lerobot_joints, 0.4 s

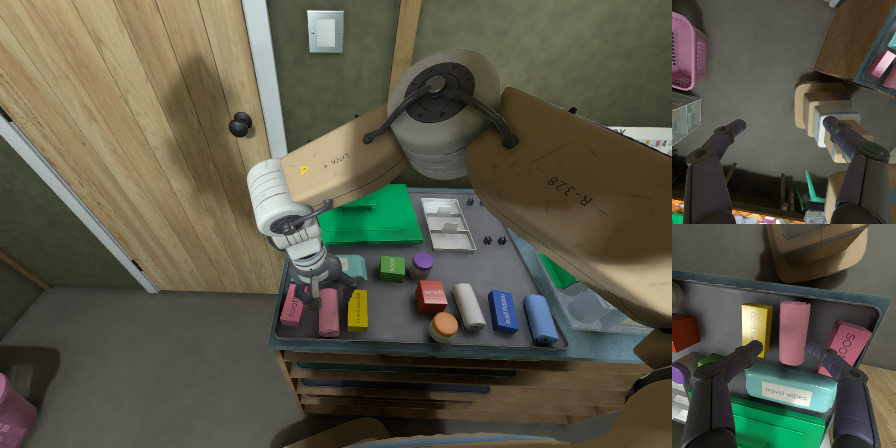R joints 101 -11 -125 78 -67 20 103, 372 -100 82, -6 -20 -98, 26 94 -21, 49, tips 0 -33 146, 0 33 147. L joints 154 32 -139 95 -81 49 -136, 368 351 384, 0 0 -100, 0 -100 0, 91, tips 0 54 146, 0 -53 147. Torso joints 532. Base. Head -18 46. Camera 96 -23 602, 66 -22 -72, -31 -95 0
{"right_j1.pos": 101.2, "right_j2.pos": -10.8, "right_j3.pos": -125.5, "right_j4.pos": 78.2, "right_j5.pos": -67.1, "right_j6.pos": 20.1, "right_j7.pos": 102.9, "right_grip.pos": 39, "right_thumb_x.pos": 0.0, "right_thumb_y.pos": -33.0, "right_thumb_z.pos": 146.2, "right_index_x.pos": 0.0, "right_index_y.pos": 32.6, "right_index_z.pos": 147.1, "left_j1.pos": 154.2, "left_j2.pos": 31.8, "left_j3.pos": -138.6, "left_j4.pos": 95.5, "left_j5.pos": -81.5, "left_j6.pos": 48.8, "left_j7.pos": -135.8, "left_grip.pos": 72, "left_thumb_x.pos": 0.0, "left_thumb_y.pos": 54.3, "left_thumb_z.pos": 145.9, "left_index_x.pos": 0.0, "left_index_y.pos": -53.5, "left_index_z.pos": 146.8, "t1.pos": 531.6, "forward.pos": 0.0, "left.pos": 0.0, "turn_left.pos": 0.0, "pan.pos": -18.0, "tilt.pos": 45.9}

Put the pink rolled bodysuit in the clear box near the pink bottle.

{"right_j1.pos": 97.2, "right_j2.pos": -11.6, "right_j3.pos": -126.8, "right_j4.pos": 74.9, "right_j5.pos": -66.4, "right_j6.pos": 17.9, "right_j7.pos": 101.1, "right_grip.pos": 39, "right_thumb_x.pos": 0.0, "right_thumb_y.pos": -33.2, "right_thumb_z.pos": 146.2, "right_index_x.pos": 0.0, "right_index_y.pos": 32.8, "right_index_z.pos": 147.1, "left_j1.pos": 154.4, "left_j2.pos": 31.5, "left_j3.pos": -138.8, "left_j4.pos": 95.1, "left_j5.pos": -81.7, "left_j6.pos": 49.1, "left_j7.pos": -136.2, "left_grip.pos": 73, "left_thumb_x.pos": 0.0, "left_thumb_y.pos": 55.0, "left_thumb_z.pos": 146.4, "left_index_x.pos": 0.0, "left_index_y.pos": -53.8, "left_index_z.pos": 146.7, "t1.pos": 529.7, "forward.pos": 0.0, "left.pos": 0.2, "turn_left.pos": 0.0, "pan.pos": -18.0, "tilt.pos": 46.0}
